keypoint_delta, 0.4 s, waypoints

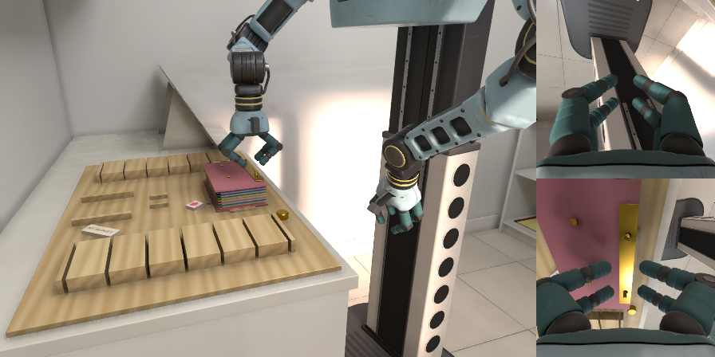R -45 272 819, 0 100 1, 94 0 33, 30, tips 19 -23 109, 19 23 109, -19 23 110, -19 -23 109. L 275 380 758, 11 88 45, -62 -29 72, 19, tips 19 18 131, 19 -18 131, -19 -18 131, -19 18 131. Base. Camera 1140, -1 34 94, 100 2 0

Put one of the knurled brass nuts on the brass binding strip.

R523466463515501476492501512t500501500i500500500m500500500r500500500 L500500500497499502503501496t500500500i500500500m500500500r500500499 B500500500
